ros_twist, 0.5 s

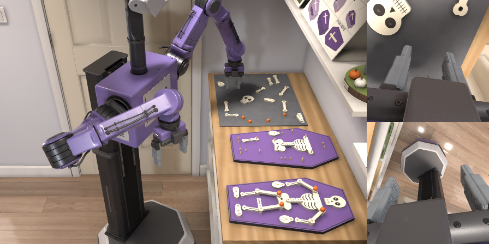R 343 -267 286, 0 0 -100, -38 -93 0, 94. L 224 569 72, 1 -1 -100, -88 -47 -1, 48. Base. Camera 866 -1117 1146, -39 71 -59, 88 48 -1

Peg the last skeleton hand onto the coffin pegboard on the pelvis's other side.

right_twist: {linear: {x: 0.000, y: 0.000, z: 0.000}, angular: {x: 0.00, y: 0.00, z: 0.00}}
right_gripper: {position: 0.094}
left_twist: {linear: {x: -0.159, y: 0.120, z: -0.042}, angular: {x: 0.00, y: 0.00, z: 0.84}}
left_gripper: {position: 0.048}
cmd_vel: {linear: {x: 0.000, y: 0.000}, angular: {z: 0.000}}
